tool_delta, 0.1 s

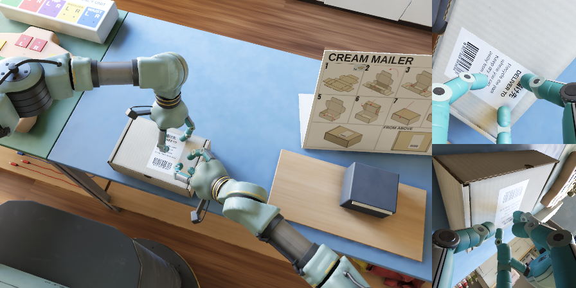R -64 791 288, -53 63 56, -43 -78 46, 24, tips 0 -20 146, 17 10 146, -17 10 146. L -117 827 378, -7 97 -22, -67 12 74, 46, tips 0 31 146, 27 -16 147, -27 -16 147. Base. Camera 921, 1 92 40, 100 -1 0

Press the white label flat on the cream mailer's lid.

R487486510498510492501t500501500i500500500m500501500 L502502508499498500506t500506502i500500500m497501501 B500500500
